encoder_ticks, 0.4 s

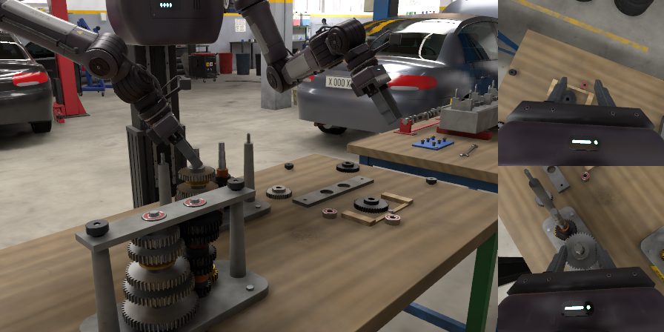R joints 64 63 -100 119 -32 -11 -121, 388 -98 161, 18 54 -82, 95 -31 0, 53. L joints 13 19 -11 103 11 -84 -150, 593 302 245, 50 27 -82, 47 -88 0, 53. Torso joints 859. Base. Camera 1292 -512 439, -82 50 -29, 53 85 -1
2778,2760,905,3398,1684,1928,666,53,2192,2263,1920,3216,2168,1087,342,53,859,0,0,2048

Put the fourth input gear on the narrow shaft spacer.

2874,2785,972,3455,1556,1976,772,53,2192,2263,1920,3215,2168,1088,342,53,859,0,0,2048
